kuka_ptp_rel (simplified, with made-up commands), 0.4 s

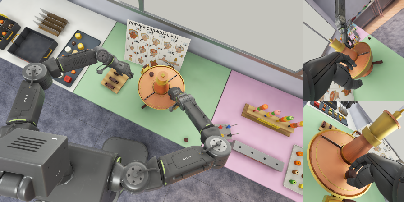R joints 73 65 -109 96 78 -21 -1, 500 -297 189, -1 -2 -100, 81 59 -2, 19, tips 11 23 104, 21 54 106, 5 54 105, -8 34 50, -18 33 45. L joints 77 22 -97 69 121 -49 -65, 543 -10 263, -1 -9 -100, 8 99 -9, 37, tips 13 -15 104, 20 -64 105, 6 -65 105, -8 -33 55, -18 -33 50. Torso joints 903. Base. Camera 173 -245 1228, 26 6 -96, 22 -98 0

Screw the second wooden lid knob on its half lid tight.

R: PTP_REL {A1 -13.07, A2 -2.85, A3 14.77, A4 8.25, A5 -35.08, A6 -29.33, A7 58.72}
R: GRIP(3.7)
R: SET_thumb({thumb_x 0.8, thumb_y 0.2, thumb_z -0.9})
R: SET_ring({ring_x 0.1, ring_y 0.9, ring_z -1.7})
R: SET_little({little_x -0.9, little_y 0.2, little_z -1.1})
L: PTP_REL {A1 -0.05, A2 0.03, A3 0.05, A4 -0.08, A5 0.05, A6 -0.06, A7 -0.12}
L: GRIP(36.9)
